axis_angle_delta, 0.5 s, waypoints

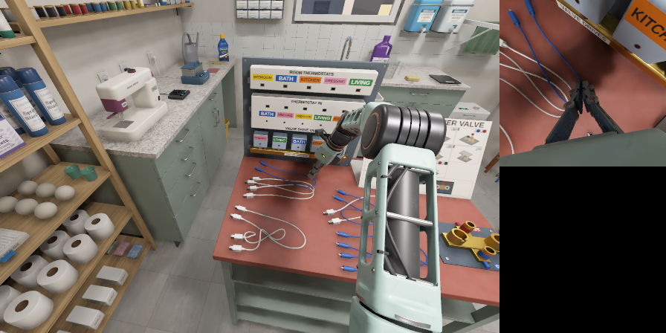R 703 -4 39, 17 23 -96, 79 -61 0, 2. Base. Camera 4 149 636, 76 13 -64, 17 -99 0

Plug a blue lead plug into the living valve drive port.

position: -0.2 -10.3 0.4; rotation: -0.01 0.01 -1.00 10.0; gripper: 0.0
base: 0.0 0.0 0.0
